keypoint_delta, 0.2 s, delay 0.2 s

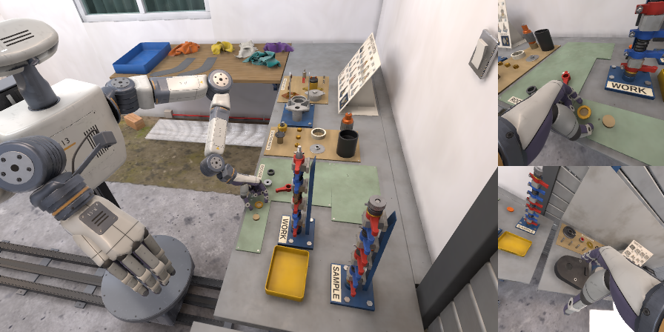R -221 429 258, 0 100 0, 88 0 -48, 96, tips 15 -12 123, 21 106 124, 4 106 125, -13 107 122, -28 104 102. L -36 818 698, 26 86 -43, -90 5 -44, 32, tips 17 -14 124, 15 -78 126, 7 -44 70, -10 -41 62, -22 -40 56. Camera 833, -6 67 74, 100 9 0

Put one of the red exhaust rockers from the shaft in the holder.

R500500500 L500494500496501498504500502t496504500i500500500m499500504r500500503l500500502
